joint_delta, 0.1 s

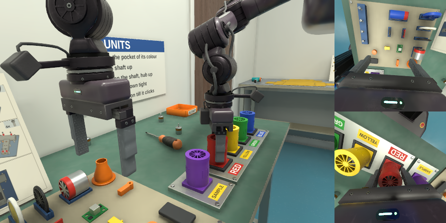R joints 74 12 -109 108 -73 -23 153, 292 -1 47, 0 0 -100, -53 85 0, 60. L joints 107 66 -127 122 -68 -5 53, 369 284 137, 0 0 -100, 100 0 0, 110. Torso joints 799. Base. Camera 111 451 281, 58 -77 -25, -81 -59 -4

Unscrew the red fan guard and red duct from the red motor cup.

R493502506499494496543486 B500500500
